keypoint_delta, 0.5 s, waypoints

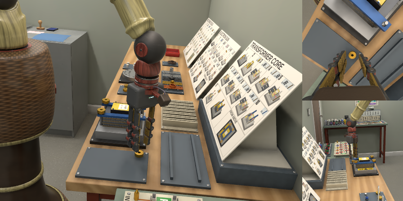R 7 443 698, -2 100 1, 78 1 63, 37. Base. Camera 498, 4 41 91, 100 -9 0

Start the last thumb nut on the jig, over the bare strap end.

R500527500504499494497499502 B500500500
